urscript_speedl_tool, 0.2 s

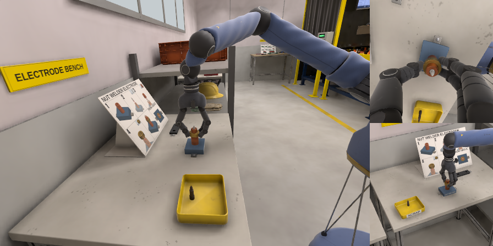R 12 345 728, -1 100 0, 100 1 5, 31, tips 0 -27 176, 15 25 178, -15 27 178. Base. Camera 425, -3 38 92, 100 8 0

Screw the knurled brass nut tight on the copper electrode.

speedl(in_tool([0.004, 0.000, 0.005, 0.01, 0.00, 1.89]), a=5)
rq_move(229)
set_thumb([0.000, 0.000, 0.000])
set_index([0.000, 0.000, 0.000])
set_middle([0.000, 0.000, 0.000])
set_base([0.000, 0.000, 0.00])
